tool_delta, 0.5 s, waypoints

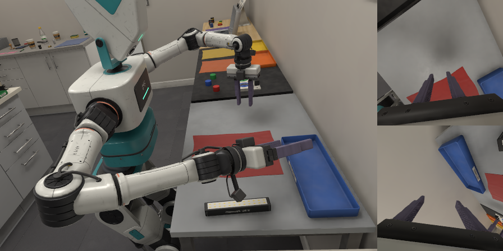R 209 448 580, 89 19 42, -45 48 75, 101. L 166 547 1048, 0 100 0, 88 0 -47, 41. Base. Camera 672, -8 51 86, 99 15 0

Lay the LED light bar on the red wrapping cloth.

R493500500505506517500 L510501503500500492500 B499500500
